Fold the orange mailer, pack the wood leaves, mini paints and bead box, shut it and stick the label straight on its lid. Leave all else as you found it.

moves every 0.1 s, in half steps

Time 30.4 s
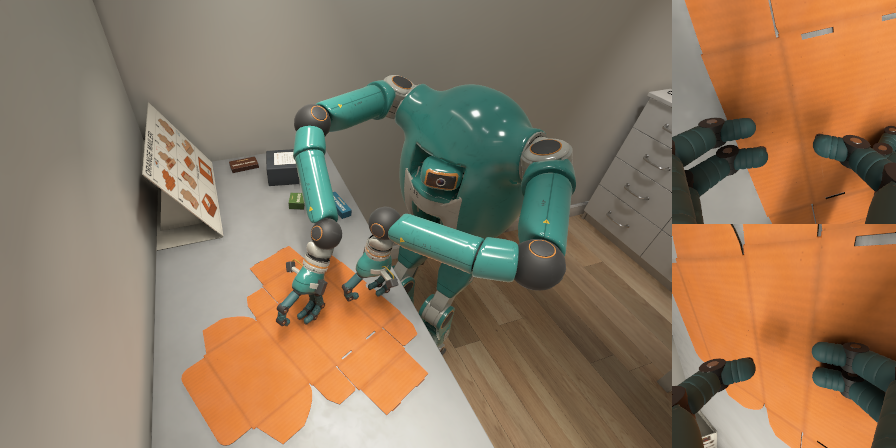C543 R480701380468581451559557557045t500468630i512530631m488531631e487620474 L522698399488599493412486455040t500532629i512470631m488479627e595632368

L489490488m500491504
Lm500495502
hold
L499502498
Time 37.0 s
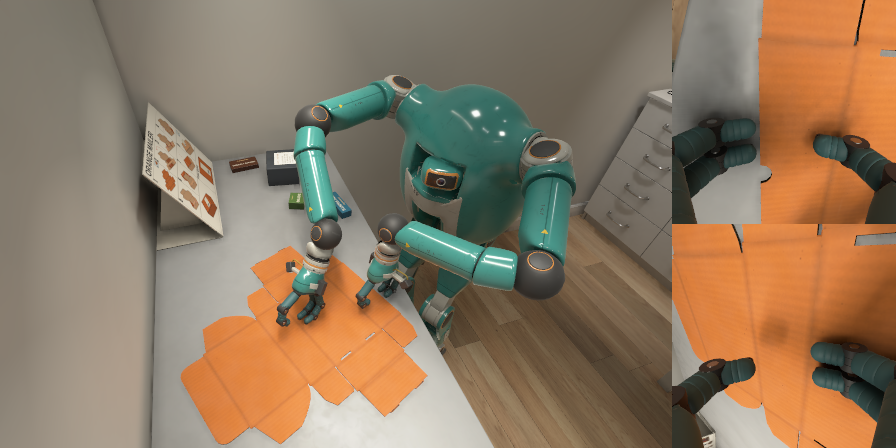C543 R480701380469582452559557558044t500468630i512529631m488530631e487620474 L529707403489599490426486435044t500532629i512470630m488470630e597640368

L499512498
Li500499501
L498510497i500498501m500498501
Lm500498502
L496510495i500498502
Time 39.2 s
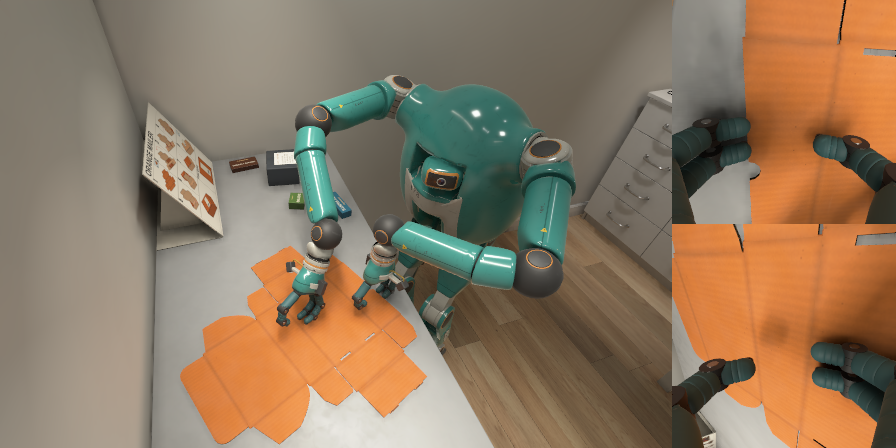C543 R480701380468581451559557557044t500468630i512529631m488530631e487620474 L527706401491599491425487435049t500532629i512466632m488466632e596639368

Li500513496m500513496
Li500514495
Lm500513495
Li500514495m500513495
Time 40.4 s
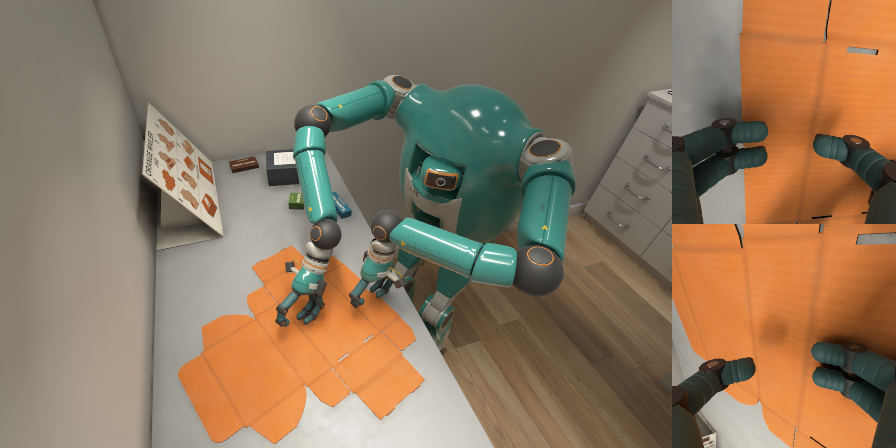C543 R479701380469582451559557558044t500468630i512529631m488531630e487620474 L525702399490599491425486435036t500532629i512479627m488479627e596636368

L490488490m500491503
L491492492i500495502
hold
hold
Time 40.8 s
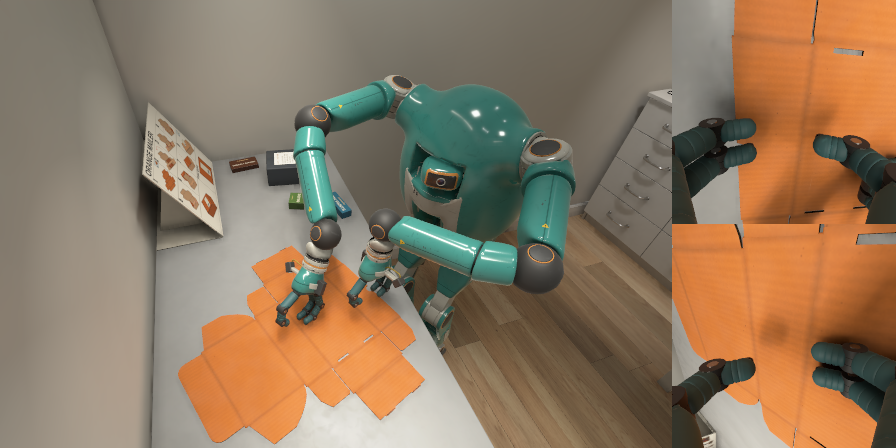C543 R479701380469582451559557558044t500468630i512529631m488531631e487620474 L524700398490599491425486435044t500532629i512470630m488470630e595635368

hold
R506528508 L516500505496500508500
R507522512 L533498510492500516500
R511522532 L541496514492502519500
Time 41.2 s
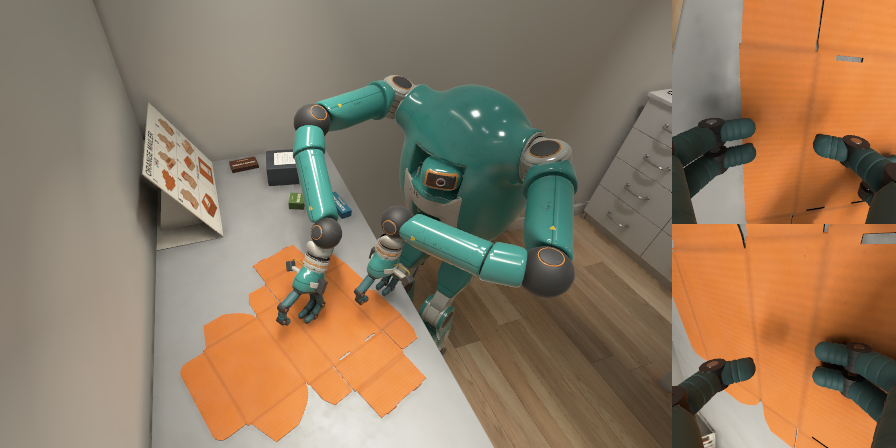C543 R480701381469582452559557558046t500468630i512532632m488531631e487619474 L527699399484598487427480435045t500532629i512470631m488470630e600635367

R515522549m500500499 L541496514493502518500
R514524555i500521501 L541498514493502518500
R511526547i500519502 L539498515492500519500
R507526532i500517502 L538498514492500519500
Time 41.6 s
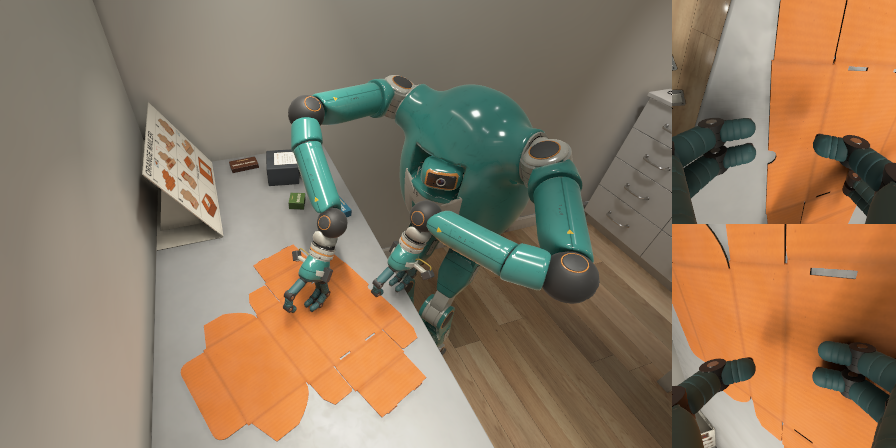C543 R483701390468581451559557557047t500468630i512535632m488531630e483616480 L537698403468593481431463438045t500532629i512470631m488470630e609636364

Ri500516501 L537498512492502516500
Ri500515501 L522500509497502510500
Ri500514501 L507500502500500503500
Ri500513501
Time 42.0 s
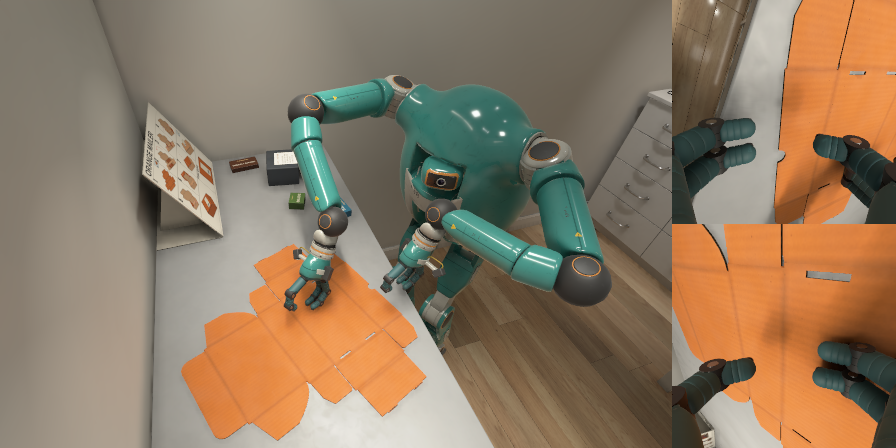C543 R483701390468581451559557557047t500469630i512534632m488531630e482616480 L541697404462590479433457440045t500532629i512470631m488470630e615637363

Ri500512502 L497502500
Ri500511502 B499501500
Ri500511502 B492505500
Ri500511502 B480512500
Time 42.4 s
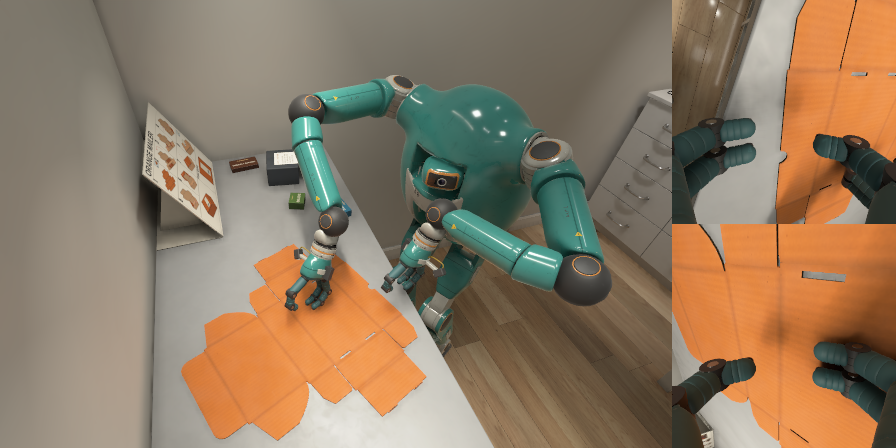C543 R483701391468582452559557557045t500469630i512531632m488531630e484616481 L542698404463590479432458440045t500532629i512470631m488470630e616637363

Ri500512502 B471518500
R516520505 B471518501
B480512501
hold
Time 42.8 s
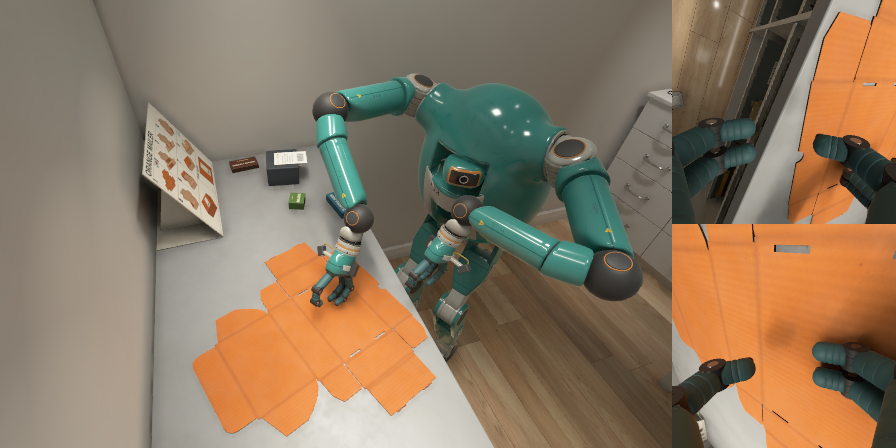C543 R498701394467581451558558558045t500468630i512530631m488531630e496616483 L557697407462590479433457440045t500532629i512470631m488470630e629637366

hold
hold
hold
Ri500509502
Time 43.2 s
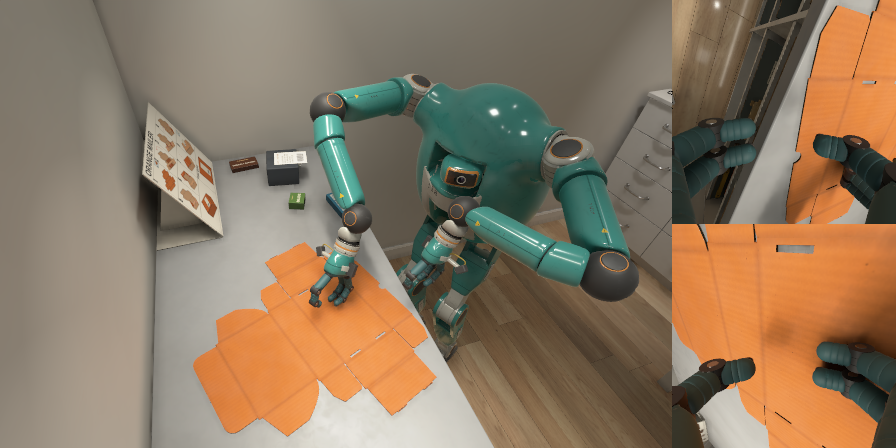C543 R498701393469582452559557557046t500468630i512534631m488531630e496616483 L555697407462590479433458440045t500532629i512470631m488470630e628637366

Ri500508502
hold
Ri500507502
Ri500506502
hold
R499492498500500500500i500505502
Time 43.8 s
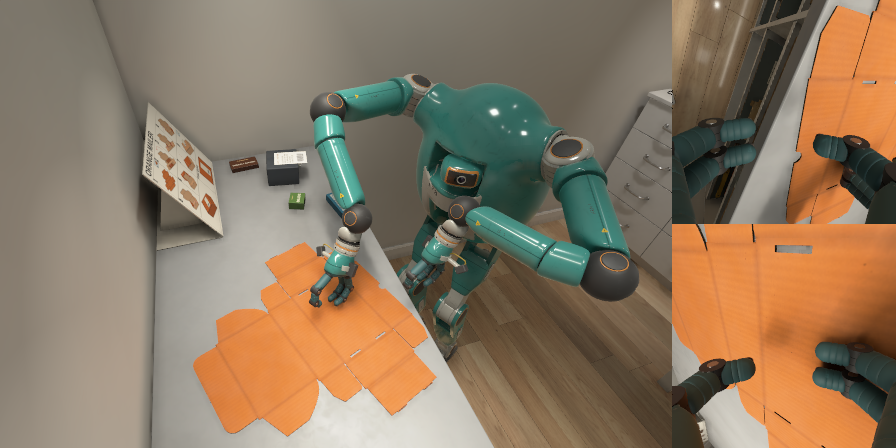C543 R498701394469582452559556557046t500468630i512532631m488531630e496616483 L555697407462590479433458440045t500532629i512470631m488470630e628637366

R499472498
R498462497i500501501
R498478501i500495498
Ri500494498
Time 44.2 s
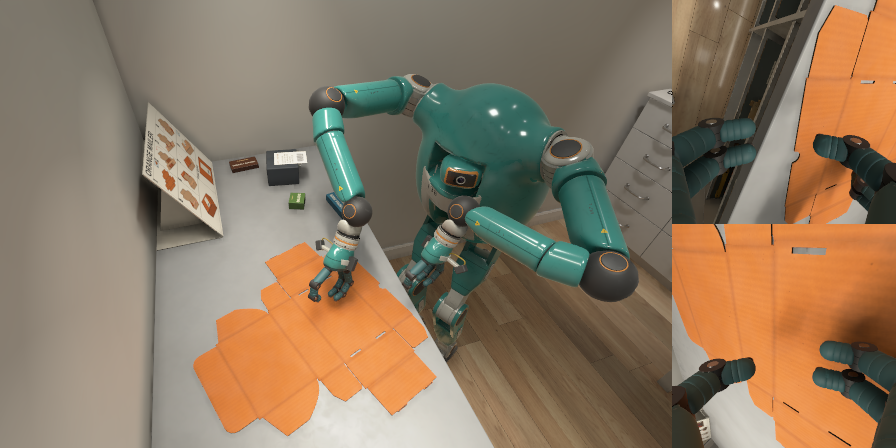C543 R497695394469582452559556558047t500468630i512535633m488531630e496612484 L555697407462590479433457440045t500532629i512470631m488470630e628636366

hold
hold
hold
hold
R500504500
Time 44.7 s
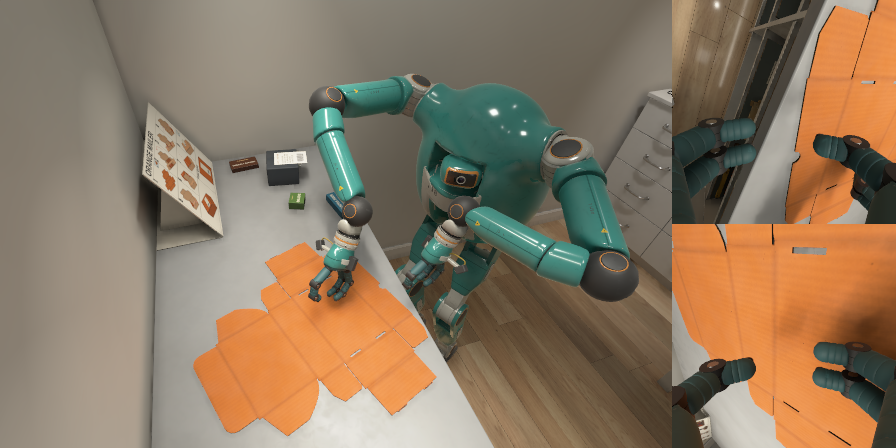C543 R497695393469582452559557557045t500469630i512531631m488531630e496612484 L555697407462590479433458440045t500532629i512470631m488470630e628636366

R500506500 L500502500
hold
hold
hold
B503502499
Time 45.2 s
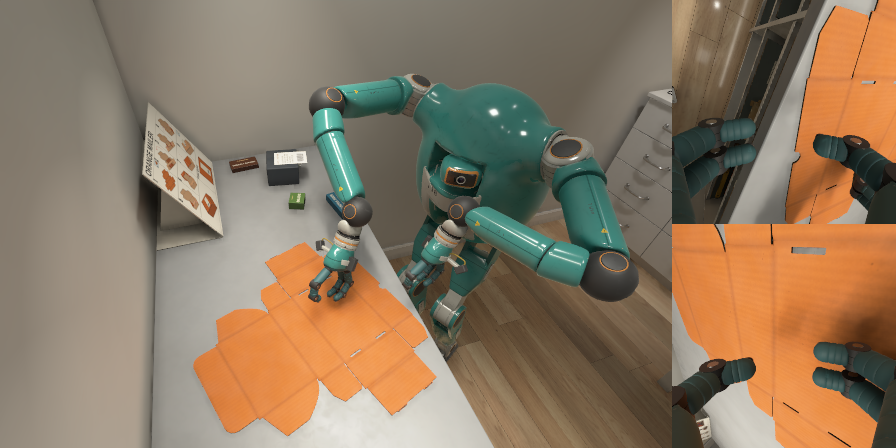C543 R497696393469582452559557557045t500469630i512531631m488531630e496612484 L555697407462590479433458440045t500532629i512470631m488470630e628636366

B513508495
B526516490
B535521487
R498508491 B535522488
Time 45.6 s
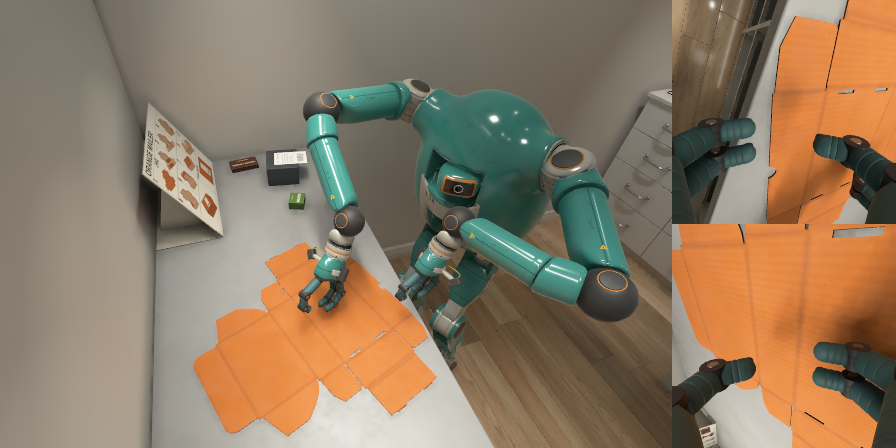C543 R491696384467582453561556556045t500469630i512531631m488531630e493612476 L548698395462590480431458442045t500532629i512470631m488470630e622636355

B528518490
B514509495
hold
hold
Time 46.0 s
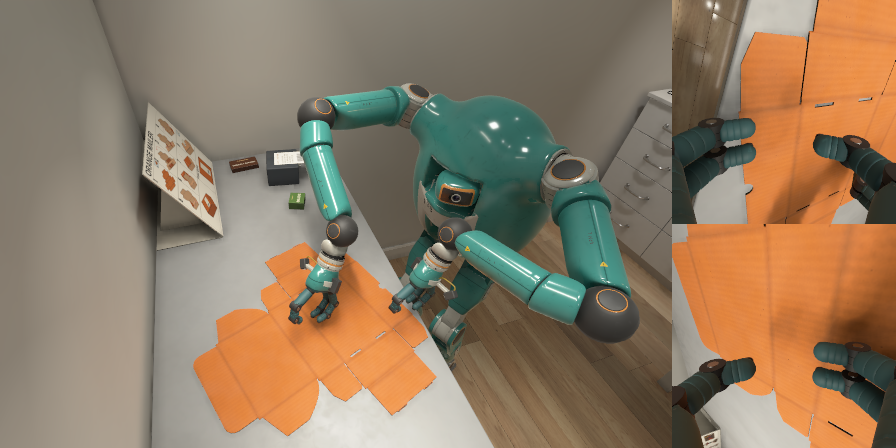C543 R488696379467582453562556555045t500469630i512531631m488531630e490612469 L545697390462590480430458443045t500532629i512470631m488470630e617636346

hold
hold
hold
hold
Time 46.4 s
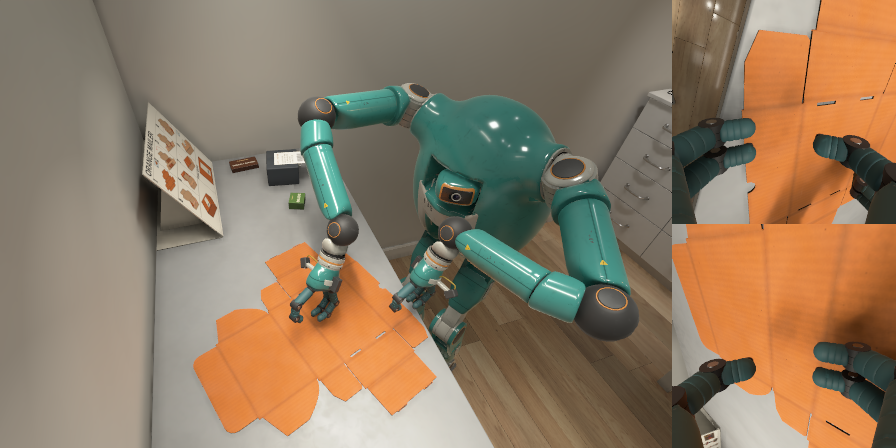C543 R488696379467582453562556555045t500469630i512531631m488531630e490612470 L545698390462590480430458442045t500532629i512470631m488470630e617637346

hold
R489492516507510492500 L483512533503500488500
R481490527512520486500 L466526561505498474500
R482504526510518487500 L460536566505498471500
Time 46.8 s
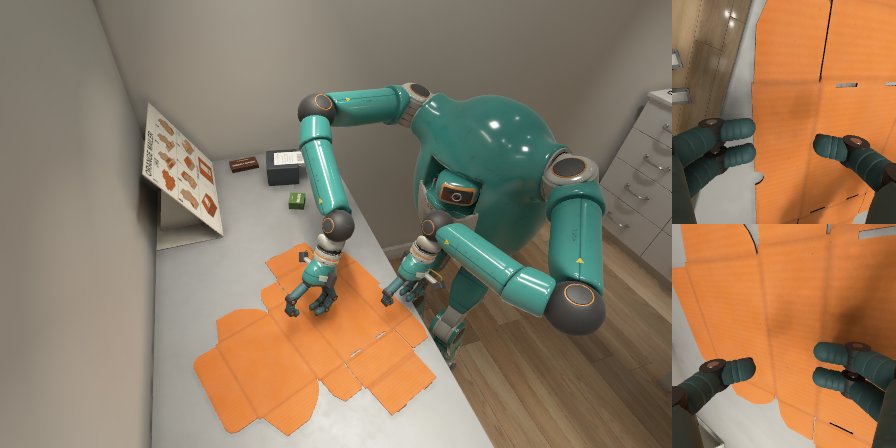C543 R485695383468586460570550552045t500469630i512531631m488531630e490611471 L541701399473595483426468441045t500532629i512470631m488470630e606639350

R490522517507510492500 L467542553506500478500
R498526507 L483534530505500486500
R501524502 L494520509
R500524500 L500510500
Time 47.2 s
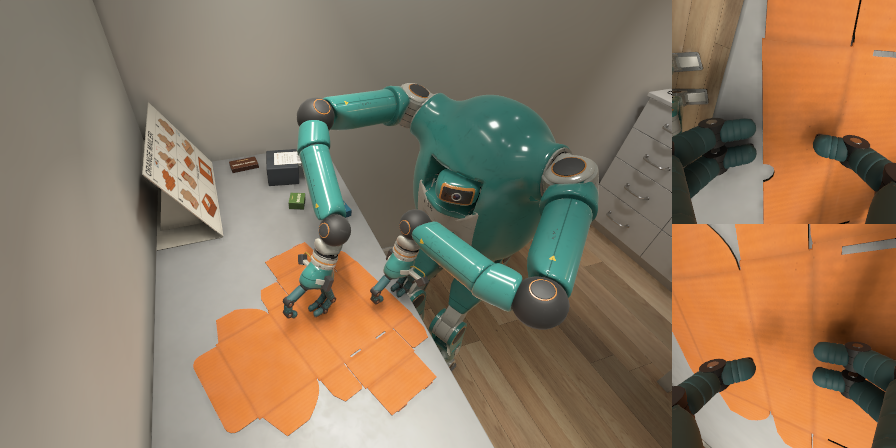C543 R485700385469588463572547551045t500469630i512531631m488531630e489614471 L538707404482597485424476440044t500532629i512471630m488471630e595643355

R500524500
R500524500 L499506498
R499520498 Li500498502m500498502
R499518498
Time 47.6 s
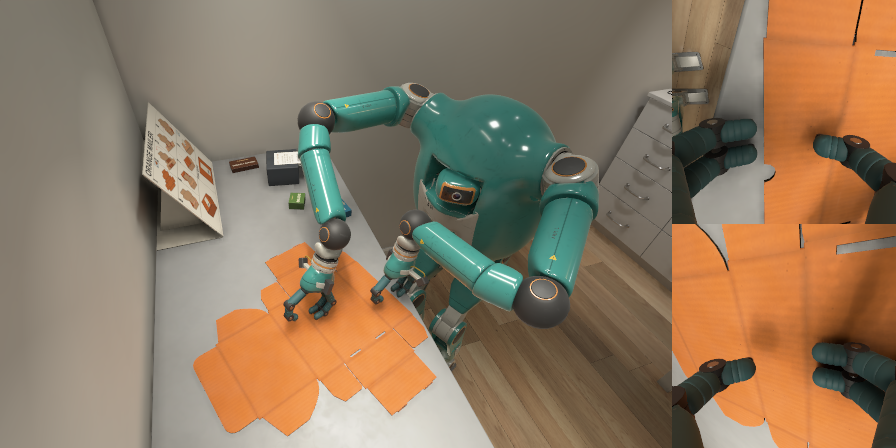C543 R485703385469588464572546551044t500469630i512529630m488531630e489616470 L538707404482597485424476440044t500532629i512471630m488471630e596643355

Li500497502m500497502
hold
Li500496502
Ri500503502 Lm500496502
R496520498i500503503 Lm500496503
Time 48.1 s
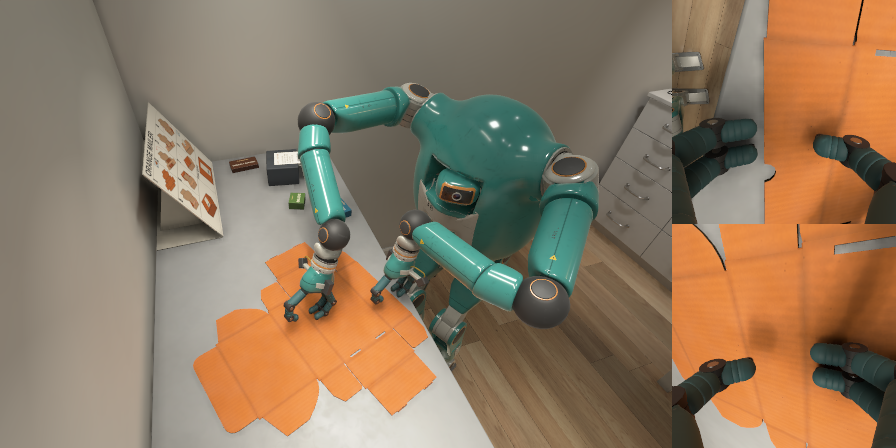C543 R485703385470589464573545552044t500468630i512528629m488531630e490616470 L538707404482597486423477440044t500532629i512471630m488471630e596643355

R496524498i500504503 Li500495502m500495503
R496526498
Ri500505503 Li500495502m500495503
R495526496i500506504
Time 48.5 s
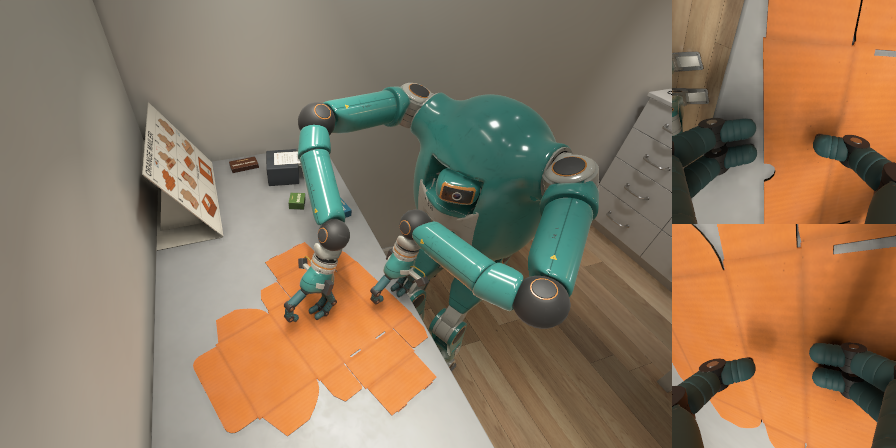C543 R485703385471589465573544552043t500468630i512528629m488530630e490617470 L538707404482597485423477440044t500532629i512470630m488471630e596643355

R495526496496502505500
Lm500494503
Ri500507505 Li500495503
Rm500500501 L498506497
R496528498i500508505 L487504490i500494503
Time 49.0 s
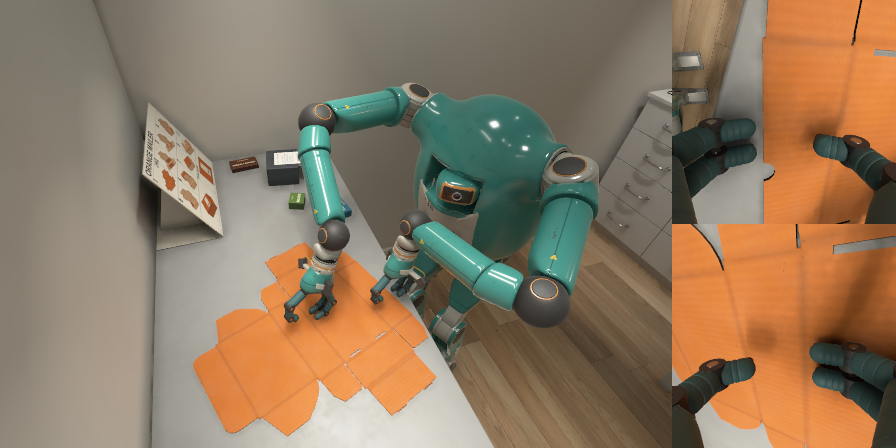C543 R485703385471589466573544552043t500468630i512528630m488531630e490617470 L538707404482597486423477440045t500532629i512470631m488470631e596643355

L476504481m500494503
Ri500509505 L470504477i500497502
R493530498 L481506482i500499501
Rm500501500 Li500502500m500501501
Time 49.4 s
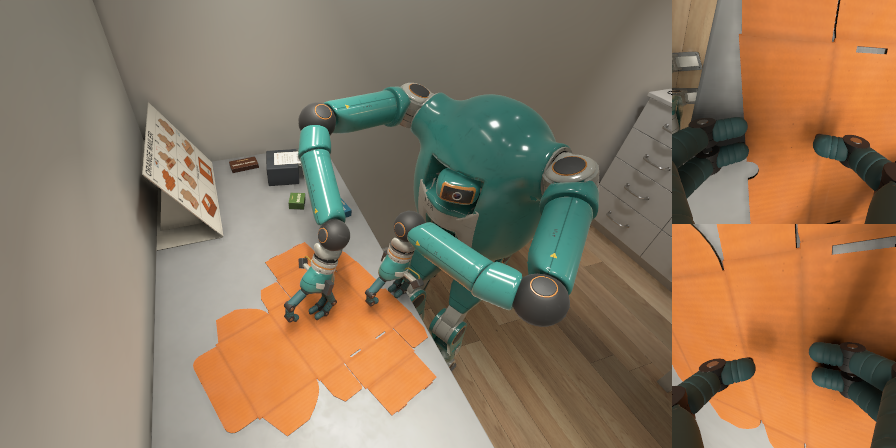C543 R485703385471589465573544552043t500468630i512528631m488530631e490617470 L535706402482597486423478440052t500532629i512463632m488463632e595642355

Ri500510504 L492508489i500504500m500504501
Ri500511504 L488506487i500506500m500505500
L488504487i500507500m500506500
L488502487i500508499m500507500
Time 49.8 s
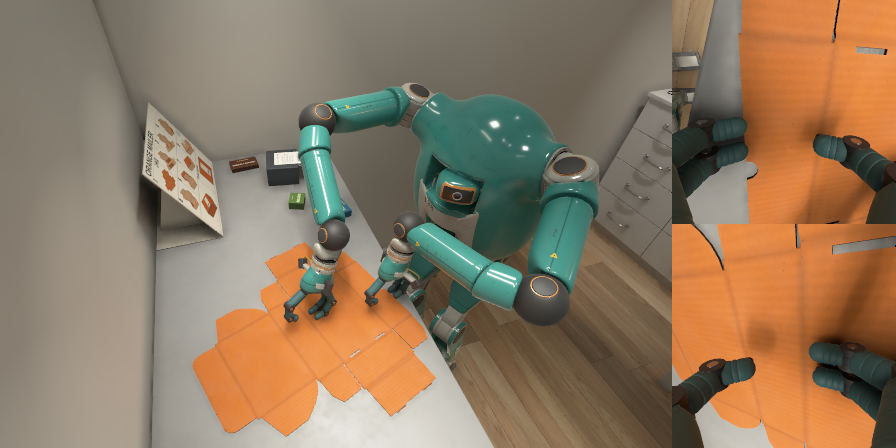C543 R485703385471589465573544552043t500468630i512528631m488531631e490617470 L534706402483597486423478440052t500532629i512463632m488463632e595642355

Ri500512504 L488498487i500509499m500509499
L488496487i500511498m500510499
Ri500513504 L487492490i500511498m500511498
R498532501i500514504m500500499 L487490492i500511497m500511498
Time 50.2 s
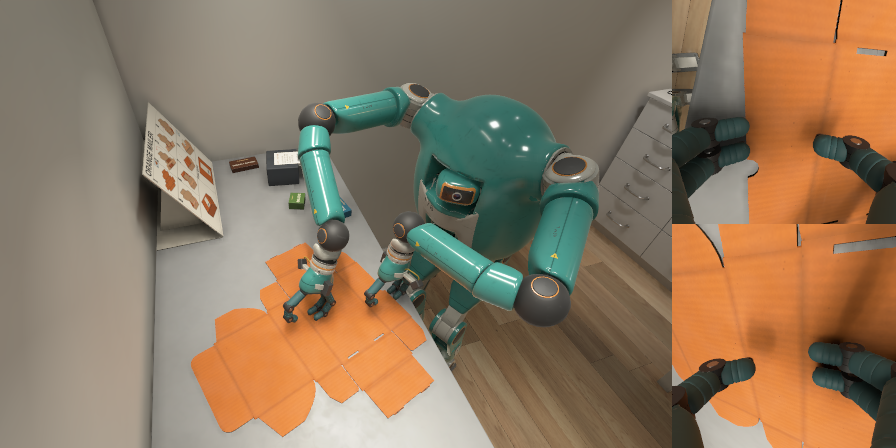C543 R485703384470589465573545552043t500468630i512527631m488531631e490617470 L534705401483597486423477440050t500532629i512465632m488465632e595642355

L486488491i500512497m500511497
Ri500515504 L486490491i500512496m500512496
R500534503 L486490491i500511496
R500536503i500517504 L487490492i500499500m500513496
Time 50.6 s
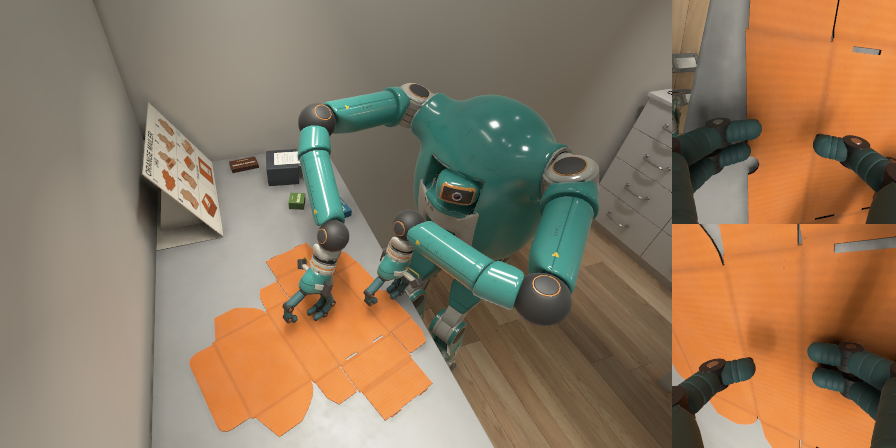C543 R485703384470589465573545552043t500468630i512526631m488530630e490617470 L534703400482597485423477441044t500532629i512476629m488465632e595640355

Rm500500501 L487490492i500494501m500514495
Ri500518503 L486492491i500494502m500515495
Ri500519503 L484492489i500496501
L484492489m500517494
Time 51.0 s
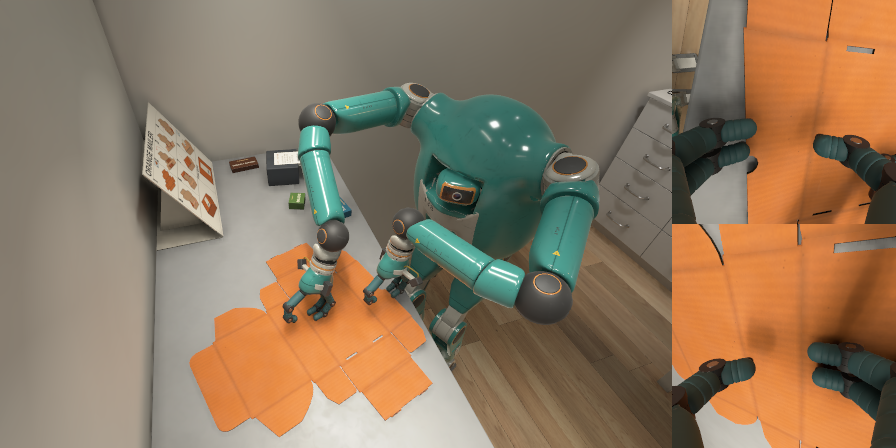C543 R485703384470589465573545552043t500468630i512526631m488530631e490617469 L533702400482597486423477441048t500532629i512470630m488464632e595640355

Ri500520503 L484492489
L486494491m500519493
Ri500521503 Lm500520492
Ri500521503 Lm500521492
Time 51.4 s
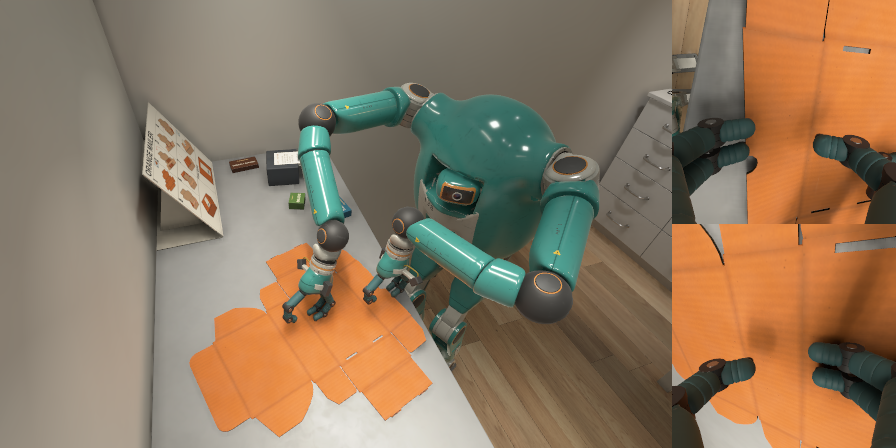C543 R484703384470589465573545552043t500468630i512527631m488530631e490617470 L533701400482597486423477441048t500532629i512470630m488464632e595639355

Ri500522503 Lm500522492
hold
Ri500522503 Lm500523491
R502540503i500522503
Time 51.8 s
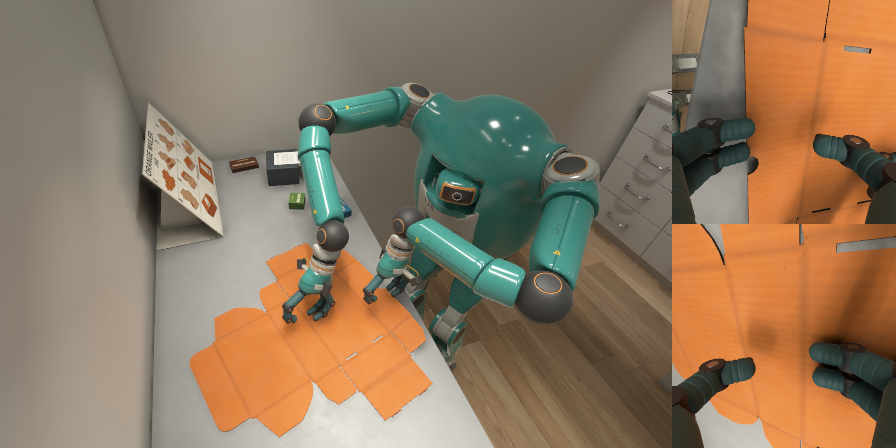C543 R484703384470589465573545552043t500468630i512528631m488531631e490617470 L533701400482597486422477441047t500532629i512470630m488465631e595639355

R502544503i500523503 Lm500524490
hold
Lm500524491
Ri500524503 Lm500524491
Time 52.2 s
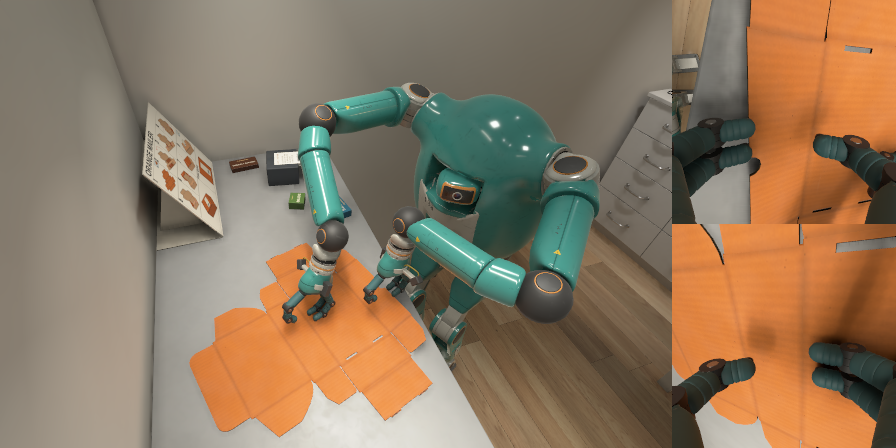C543 R484703384471589465573545552043t500468630i512527631m488530630e490617469 L533701400482597486422478441046t500532629i512470630m488467630e595639355

hold
Ri500525503 Lm500524491
Rm500501501 L483494488m500524491
Ri500526503 L483492488m500525491
L482490486
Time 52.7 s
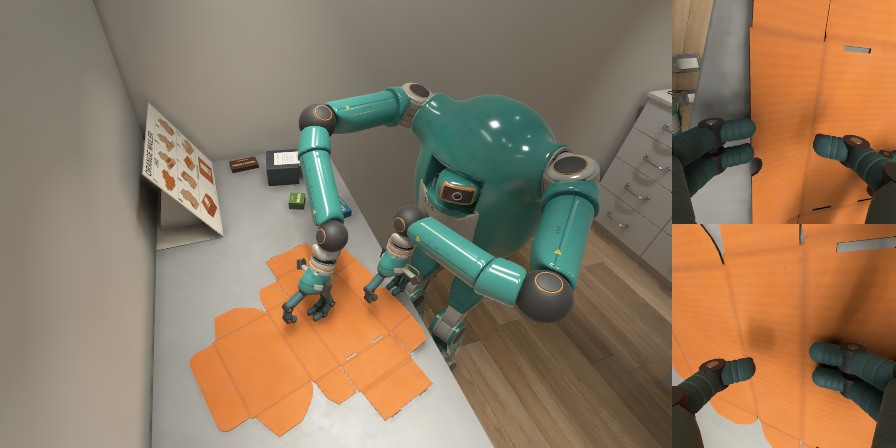C543 R484703384471589465573545552043t500468630i512528630m488530631e490617469 L533700400483597486422478441045t500532629i512470630m488469630e595639355

L482492486
Ri500527504 L483492488i500499501m500524491
L485492486
L484492485i500498501
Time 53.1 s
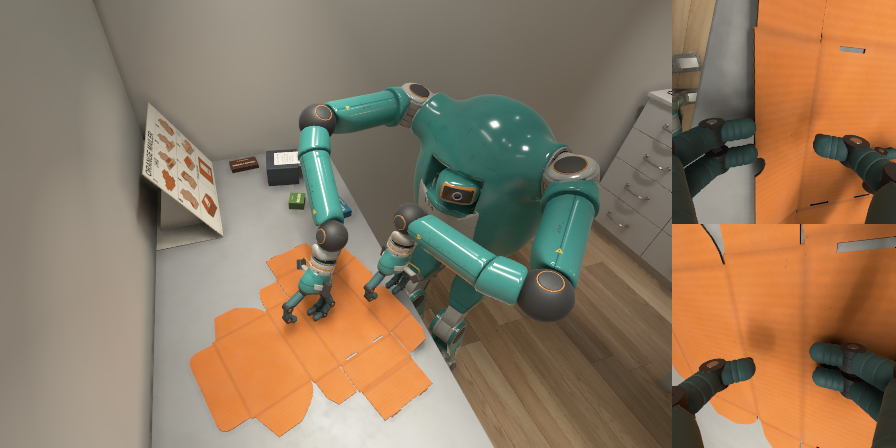C543 R484703384471589465573545552044t500468630i512528631m488531631e490617469 L533698400482597486422477441044t500532629i512470631m488472629e595638355

L482492483m500521492
Ri500528504 L482494483
L485494484i500500499m500515497
Ri500529503 L486496485m500511499
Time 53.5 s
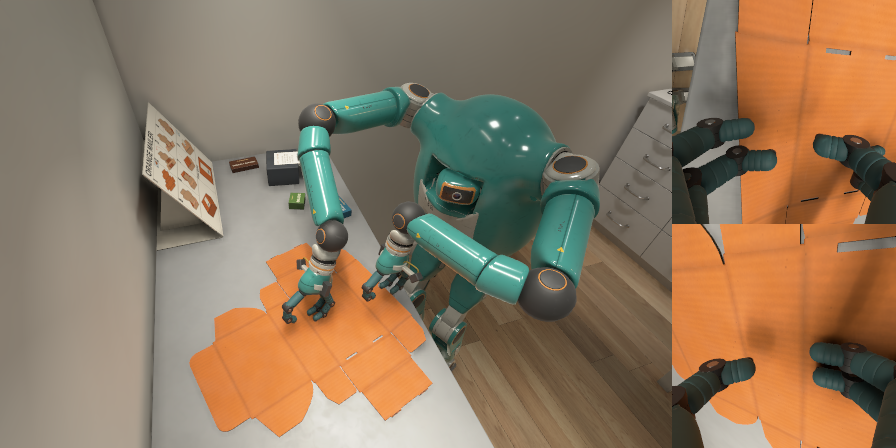C543 R484703384471589465573544552044t500468630i512528630m488531631e490617469 L531697399481597485423476440036t500532629i512469630m488489623e595637354

R502544506 L492496493m500489506
L496494495m500482507
Ri500529504m500499500 Lm500483505
Lm500489502
